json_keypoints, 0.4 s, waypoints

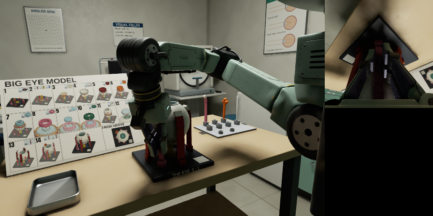R 431 298 78, 27 -20 -94, 58 82 -1, 13. Base. Camera -59 412 282, 95 -25 -20, -26 -96 -4
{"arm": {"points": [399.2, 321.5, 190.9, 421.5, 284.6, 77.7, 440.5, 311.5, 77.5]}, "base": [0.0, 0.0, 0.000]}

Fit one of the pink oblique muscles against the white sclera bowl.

{"arm": {"points": [399.3, 321.3, 189.4, 417.2, 278.2, 76.2, 445.0, 317.7, 75.9]}, "base": [0.0, 0.1, 0.000]}
